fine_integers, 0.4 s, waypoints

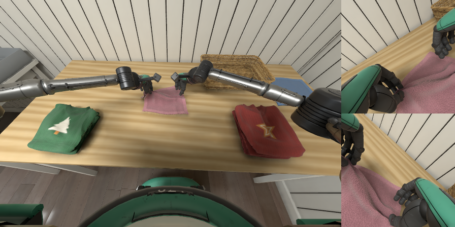R 588 -48 57, 1 13 -99, 95 31 5, 29, tips 15 25 125, 21 69 126, 4 69 126, -13 70 122, -28 71 109. L 563 109 70, 9 -14 -99, -100 0 -9, 2, tips 18 -45 121, 21 -62 126, 3 -62 126, -12 -55 121, -27 -57 109. Base. Head 0 49. Camera 125 0 499, 57 0 -82, 0 -100 0
58779,-4808,5729,-18024,-24815,-1731,2919,1471,2503,12453,2116,6932,12590,410,6911,12569,-1257,6987,12188,-2771,7071,10902,56338,10885,7029,21817,-22001,2562,181,1752,-4491,12110,2131,-6179,12575,324,-6164,12551,-1233,-5480,12150,-2714,-5744,10922,0,0,0,-9,8493

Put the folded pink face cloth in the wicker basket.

58705,-4604,4799,-18161,-24685,-1703,3932,1464,1829,12452,2117,7574,12592,408,7541,12571,-1258,7644,12191,-2725,7763,10931,56364,10838,6751,21567,-22050,2552,0,1976,-6892,10804,2039,-4243,11842,473,-5168,12139,-1233,-5464,12148,-2703,-5742,10923,3,13,2,-9,8478
